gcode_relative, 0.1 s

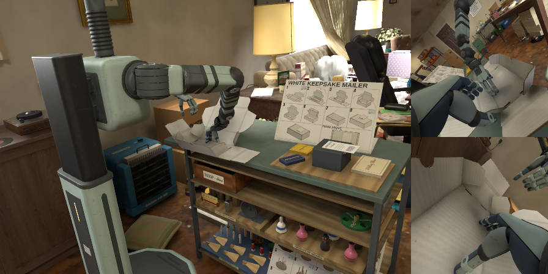R 525 -17 731, 2 3 -100, 18 98 3, 81, tips 13 -14 102, 18 87 105, 3 94 103, -11 91 102. L 534 148 860, -9 -18 -98, -8 98 -18, 50, tips 13 -8 105, 18 -70 105, 3 -71 105, -11 -71 102. Base. Camera -503 -949 1283, 68 65 -35, 66 -74 -9

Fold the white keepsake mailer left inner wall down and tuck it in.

T1 G91 G1 X0.2 Y-0.3 Z-0.1 A0.0 B0.0 C0.0 S77.4
T1 M100 (thumb) 0.0 -1.1 0.0
T2 G91 G1 X9.6 Y-6.9 Z-6.5 A3.1 B1.6 C-0.2 S50.1
